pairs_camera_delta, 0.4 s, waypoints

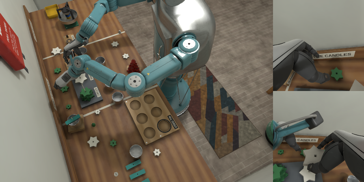R -347 -156 1052, -3 83 56, -100 -7 5, 34, tips 15 12 124, 15 78 125, 7 45 63. L -403 -42 1047, -35 19 92, 64 -67 38, 38, tips 15 -10 124, 15 -83 125, 6 -44 74. Base. Camera 1017, 0 -49 -87

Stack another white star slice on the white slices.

R: position x=+0 y=+37 z=+60 rotation rx=-0.1 ry=-0.1 rz=+0.1 grip=-15 thumb thumb_x=+1 thumb_y=+12 thumb_z=-1 index index_x=+1 index_y=-11 index_z=-2 middle middle_x=+0 middle_y=+0 middle_z=+0 | L: position x=+0 y=+0 z=+0 grip=-1 thumb thumb_x=+0 thumb_y=+0 thumb_z=+0 index index_x=+0 index_y=+0 index_z=+0 middle middle_x=+0 middle_y=+0 middle_z=-1 | base forward=+0 left=+0 turn_left=+0.0
